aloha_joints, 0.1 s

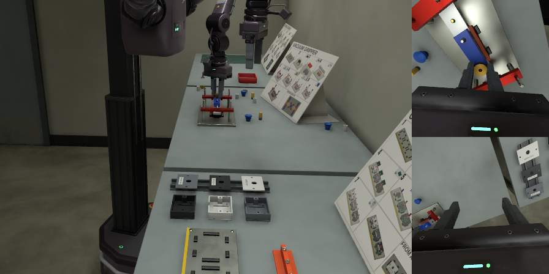R joints 147 45 -145 94 -79 36 129, 494 -350 1156, 0 0 -100, -10 -100 0, 79. L joints 128 -1 -134 131 -34 5 -82, 286 39 939, 0 0 -100, -94 35 0, 22. Torso joints 784. Base. Camera 699 -1585 1390, -25 90 -36, 96 28 2
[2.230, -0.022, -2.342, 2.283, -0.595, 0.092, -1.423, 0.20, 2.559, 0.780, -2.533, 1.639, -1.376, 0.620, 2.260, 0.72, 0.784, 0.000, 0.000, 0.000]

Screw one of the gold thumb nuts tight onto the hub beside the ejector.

[2.273, -0.065, -2.377, 2.284, -0.524, 0.104, -1.866, 0.01, 2.558, 0.780, -2.533, 1.639, -1.375, 0.620, 2.261, 0.72, 0.784, 0.000, 0.000, 0.000]
